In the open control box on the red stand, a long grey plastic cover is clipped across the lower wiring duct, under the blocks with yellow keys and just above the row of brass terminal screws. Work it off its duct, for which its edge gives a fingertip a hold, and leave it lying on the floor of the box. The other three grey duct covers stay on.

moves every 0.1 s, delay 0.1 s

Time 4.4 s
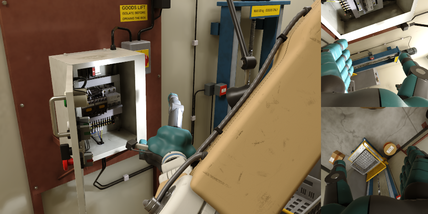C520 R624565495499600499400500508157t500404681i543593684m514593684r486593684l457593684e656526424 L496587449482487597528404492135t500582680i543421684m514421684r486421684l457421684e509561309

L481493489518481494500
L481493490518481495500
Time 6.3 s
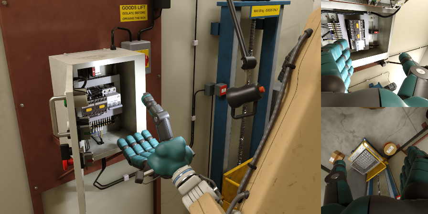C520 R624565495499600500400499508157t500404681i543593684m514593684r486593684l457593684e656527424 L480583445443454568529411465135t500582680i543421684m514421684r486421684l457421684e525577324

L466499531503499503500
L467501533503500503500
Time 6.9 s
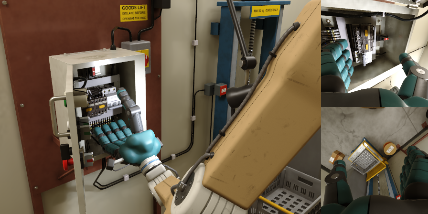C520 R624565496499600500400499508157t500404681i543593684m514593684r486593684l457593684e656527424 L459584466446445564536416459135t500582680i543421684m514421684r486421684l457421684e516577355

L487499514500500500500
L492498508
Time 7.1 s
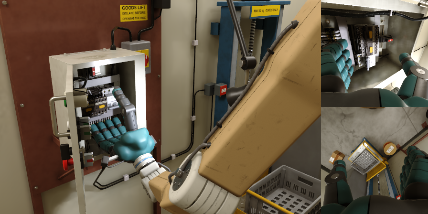C520 R624565496499600500400500508157t500404681i543593684m514593684r486593684l457593684e656527424 L456584470446445564536417458135t500582680i543421684m514421684r486421684l457421684e516576360

L497497503
hold
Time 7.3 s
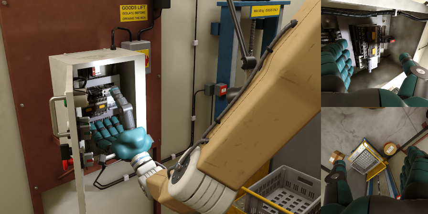C520 R624565496500600500400500508157t500404681i543593684m514593684r486593684l457593684e656527424 L455584471446445564536417458135t500582680i543421684m514421684r486421684l457421684e516575362

hold
hold
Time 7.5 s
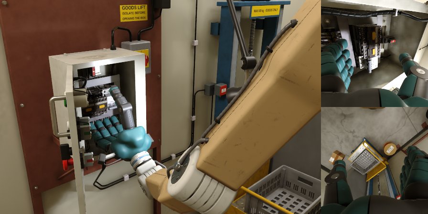C520 R624565495499600500400500508157t500404681i543593684m514593684r486593684l457593684e656527424 L455584471446445564536416459135t500582680i543421684m514421684r486421684l457421684e516575362

hold
hold
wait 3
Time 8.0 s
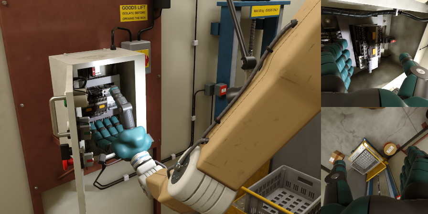C520 R624565496500600500400500508157t500404681i543593684m514593684r486593684l457593684e656527424 L455584471446445564536416459135t500582680i543421684m514421684r486421684l457421684e516575362

hold
L500497499
L499497500
L498497502
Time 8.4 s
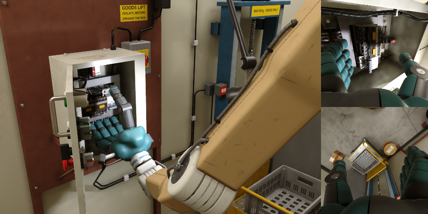C520 R624565496499600500400500508157t500404681i543593684m514593684r486593684l457593684e656527424 L454584471446445564536416459135t500582680i543421684m514421684r486421684l457421684e516575362

L499497502
L499497502
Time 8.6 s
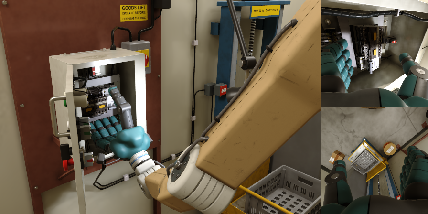C520 R624565496500600500400500508157t500404681i543593684m514593684r486593684l457593684e656527424 L454584472446445564536416459135t500582680i543421684m514421684r486421684l457421684e516575364

L498497502
L498497502
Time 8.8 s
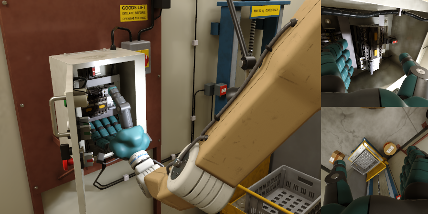C520 R624565496500600500400500508157t500404681i543593684m514593684r486593684l457593684e656527424 L453584473446445564536416459135t500582680i543421684m514421684r486421684l457421684e516575365

L498497502
L498497503
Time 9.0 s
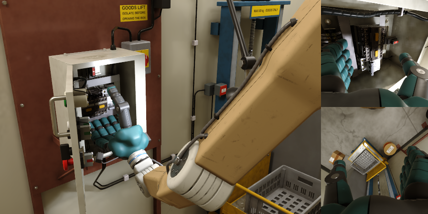C520 R624565496500600500400500508157t500404681i543593684m514593684r486593684l457593684e656527424 L452584473446445564536416459135t500582680i543421684m514421684r486421684l457421684e515574366

L499497503
L502496498
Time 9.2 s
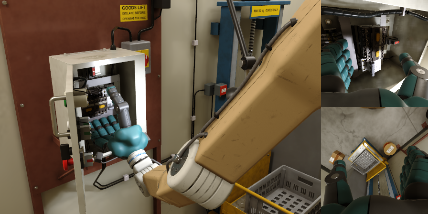C520 R624565495499600500400499508157t500404681i543593684m514593684r486593684l457593684e656527424 L452584474445446564536416459135t500582680i543422684m514422684r486422684l457422684e516574367

L502496497
hold
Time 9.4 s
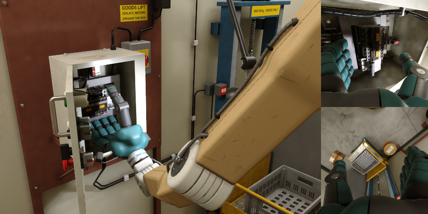C520 R624565496499600500400500508157t500404681i543593684m514593684r486593684l457593684e656527424 L452584473446446564535416459135t500582680i543421684m514421684r486421684l457421684e515574366

hold
hold
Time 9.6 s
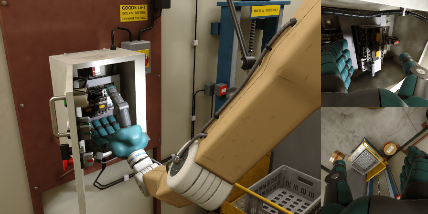C520 R624565496500600499400500508157t500404681i543593684m514593684r486593684l457593684e656527424 L452584474446446564536416459135t500582680i543421684m514421684r486421684l457421684e515574366

L502496498
L502496499
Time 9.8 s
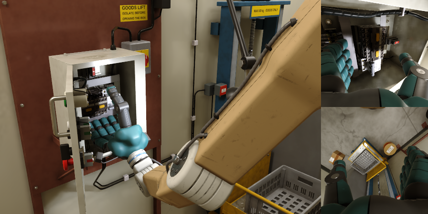C520 R624565496500600500400500508157t500404681i543593684m514593684r486593684l457593684e656527424 L452584473446446564536416459135t500582680i543421684m514421684r486421684l457421684e515574366

L501494500i500500499
L500492500m500500499
L501490500
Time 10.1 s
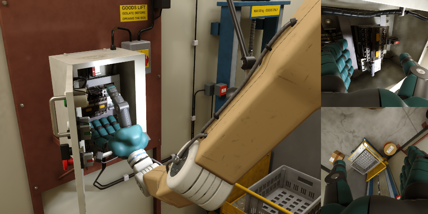C520 R624565496500600500400500508157t500404681i543593684m514593684r486593684l457593684e656527424 L452584474445446564536416459136t500582680i543421684m514421684r486421684l457421684e515574365

L501489500r500501500l500501500
L501488499
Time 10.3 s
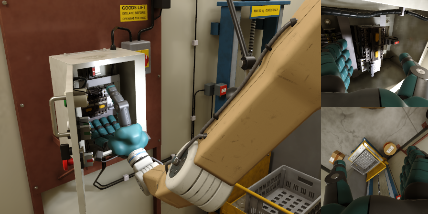C520 R624565496500600500400500508157t500404681i543593684m514593684r486593684l457593684e656527424 L452583474445447564535415460137t500582680i543419683m514419683r486419683l457419683e515574364

L501487499i500503500m500503500
L501486499i500503501m500503501r500503501l500503501
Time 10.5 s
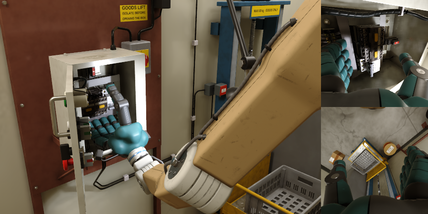C520 R624565496500600499400500508157t500404681i543593684m514593684r486593684l457593684e656527424 L452582474445447565535415460137t500582680i543420683m514420683r486420683l457420683e514574363

L501487499i500503501m500503501r500503501
L501486498i500504501m500504501l500504501
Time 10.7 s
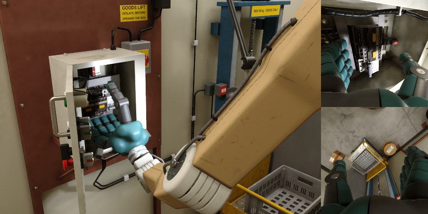C520 R624565496500600499400500508157t500404681i543593684m514593684r486593684l457593684e656527424 L452582474445448565535415461138t500582680i543419683m514419683r486419683l457419683e513574361

L501486498i500505501r500505501
Li500506502m500506502r500506502l500506502
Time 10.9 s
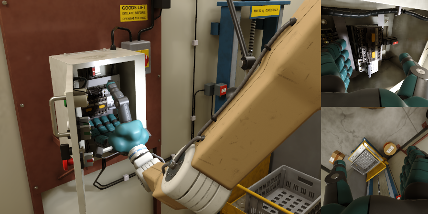C520 R624565496500600499400500508157t500404681i543593684m514593684r486593684l457593684e656527424 L452581474445449566534414462139t500582680i543418682m514418682r486418682l457418682e513574360

L502487498i500507502m500507502r500507502l500507502
Li500508502m500508502r500508502l500508502
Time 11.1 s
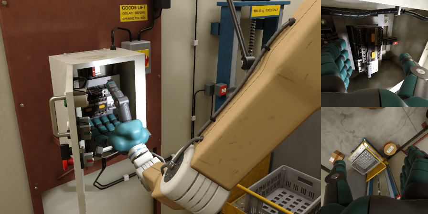C520 R624565496500600499400500508157t500404681i543593684m514593684r486593684l457593684e656528424 L453581474445449566534414462139t500582680i543417682m514417682r486417682l457417682e513574360

Li500510502m500510502r500510502l500510502
L501486498i500511502m500511502r500511502
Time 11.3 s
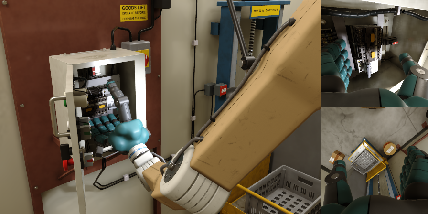C520 R624565496500600500400500508157t500404681i543593684m514593684r486593684l457593684e656528424 L453581474445449566534414462140t500582680i543417682m514417682r486417682l457417682e513574359

R503498496 L502483498504500503500r500512503l500512503
L503482498i500513503m500513503r500513503
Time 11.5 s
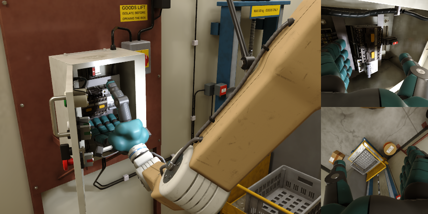C520 R624565496499600500400499508157t500404681i543593684m514593684r486593684l457593684e657528424 L452581474444449566534414462140t500582680i543416682m514416682r486416682l457416682e512574358

L503482498504500504500i500514503m500514503r500514503l500514503
Li500516503m500516503r500516503l500515503
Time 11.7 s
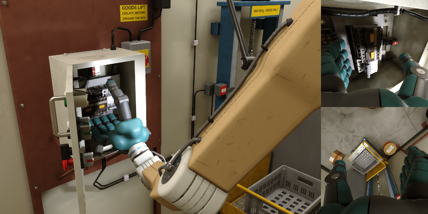C520 R623565496499600500400499508157t500404681i543593684m514593684r486593684l457593684e657528424 L453580474444450566533413463141t500582680i543416682m514416682r486416682l457416682e512574357

Li500517503m500517503r500517503l500517503
Li500518504m500518504r500518504l500518504
